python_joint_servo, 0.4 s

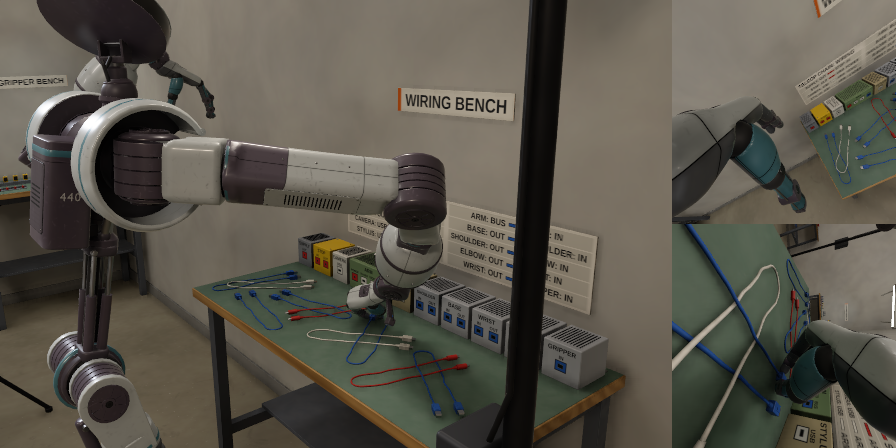R joints 94 36 -129 91 16 16 -2, 674 -38 19, 61 35 -71, -49 87 1, 3, tips 22 42 153, 24 76 155, 8 54 93. L joints 5 76 50 122 86 -102 22, 424 534 562, 0 0 -100, -100 0 0, 119, tips 21 14 152, 30 -130 154, 6 -130 154. Torso joints 557. Base. Camera -370 -1276 739, 58 77 -27, 80 -60 -2
right.servo_j([1.638, 0.633, -2.245, 1.591, 0.274, 0.273, -0.038])
right.gripper.move(0.003)
right.move_thumb(0.022, 0.042, 0.153)
right.move_index(0.024, 0.076, 0.155)
right.move_middle(0.008, 0.054, 0.093)
left.servo_j([0.082, 1.335, 0.881, 2.131, 1.492, -1.775, 0.381])
left.gripper.move(0.119)
left.move_thumb(0.021, 0.014, 0.152)
left.move_index(0.030, -0.130, 0.154)
left.move_middle(0.006, -0.130, 0.154)
torso.move(0.557)
base.move(0.000, 0.000, 0.000)

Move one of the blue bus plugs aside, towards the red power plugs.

right.servo_j([1.650, 0.634, -2.250, 1.601, 0.273, 0.268, -0.032])
right.gripper.move(0.000)
right.move_thumb(0.023, 0.055, 0.149)
right.move_index(0.026, 0.062, 0.151)
right.move_middle(0.008, 0.054, 0.087)
